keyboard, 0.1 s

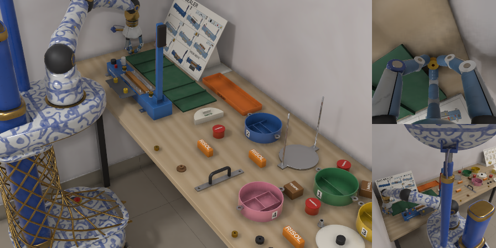R -270 1228 2368, -6 99 12, 49 -7 87, 14, tips 0 -16 146, 12 7 146, -13 7 146. Base. Camera 1245, 0 58 82, 100 0 0

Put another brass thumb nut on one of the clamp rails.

> r11 s2 x14
